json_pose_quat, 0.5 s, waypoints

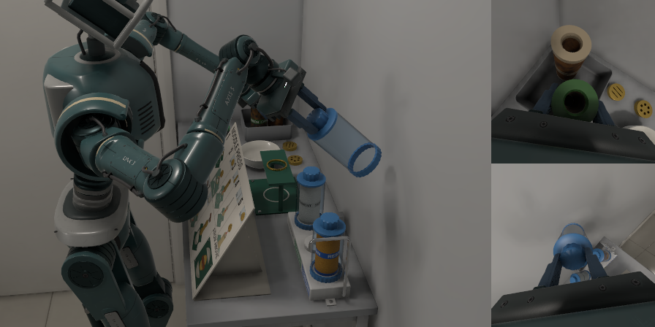R 486 -244 500, 72 4 -69, -43 -75 -50, 43. L 464 612 89, 53 22 -82, 39 -92 0, 56. Base. Camera 267 -1341 1070, 6 85 -52, 100 -8 -1
{"right": {"position": [0.486, -0.244, 0.500], "rotation": [0.159, -0.862, 0.319, -0.360], "gripper": 0.043}, "left": {"position": [0.464, 0.612, 0.089], "rotation": [0.057, -0.935, -0.189, -0.294], "gripper": 0.056}, "base": [0.000, 0.000, 0.000]}

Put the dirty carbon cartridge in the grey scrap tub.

{"right": {"position": [0.485, -0.244, 0.501], "rotation": [0.160, -0.862, 0.318, -0.362], "gripper": 0.032}, "left": {"gripper": 0.079}}
